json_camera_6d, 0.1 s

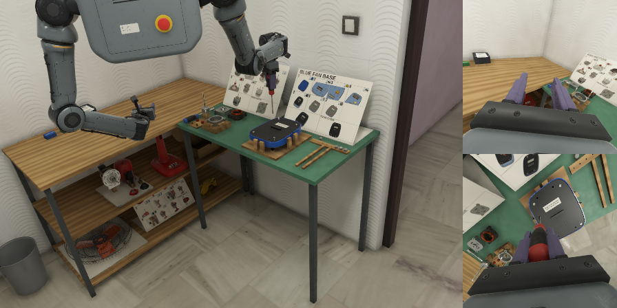R 190 -329 1819, 11 86 50, 36 43 -83, 30. L -390 -217 1756, -6 -45 89, 99 -13 0, 50. Base. Camera 933, -11 -86 -51
{"right": {"position": [0.190, -0.329, 1.819], "rotation": [0.928, -0.273, 0.256, 0.356, 0.434, -0.828], "gripper": 0.030}, "left": {"position": [-0.390, -0.217, 1.756], "rotation": [-0.115, -0.884, -0.453, 0.992, -0.128, -0.002], "gripper": 0.050}, "base": [0.000, 0.000, 0.000]}

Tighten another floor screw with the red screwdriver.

{"right": {"position": [0.206, -0.338, 1.829], "rotation": [0.695, -0.430, 0.577, 0.711, 0.286, -0.643], "gripper": 0.000}, "left": {"position": [-0.390, -0.217, 1.756], "rotation": [-0.115, -0.884, -0.453, 0.992, -0.128, -0.002], "gripper": 0.050}, "base": [0.000, 0.000, 0.000]}
